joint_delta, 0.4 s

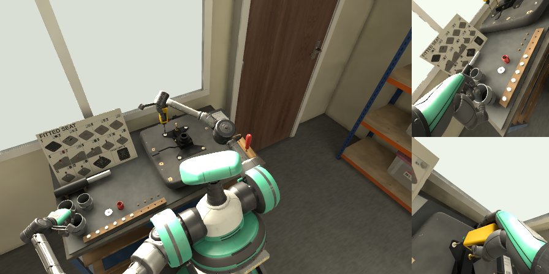R joints 128 3 -93 42 -110 81 -132, 748 -55 1010, 5 -12 -99, 98 -19 7, 36, tips 14 20 124, 21 70 125, 4 71 125, -12 71 122, -28 86 110. L joints 84 120 -62 104 128 -67 -46, 389 521 907, 0 1 -100, -87 49 0, 10, tips 17 -29 106, 18 -65 107, 6 -43 74, -10 -40 66, -21 -39 59. Torso joints 113. Base. Camera -294 310 1914, 60 -38 -71, -52 -86 2

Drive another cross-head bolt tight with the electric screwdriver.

R494499498498500498501485t503541484i499477493m500488496r501493498l500500500 L499498502499499499502501t500500500i500500500m500500499r500500499l499500500 B500500500
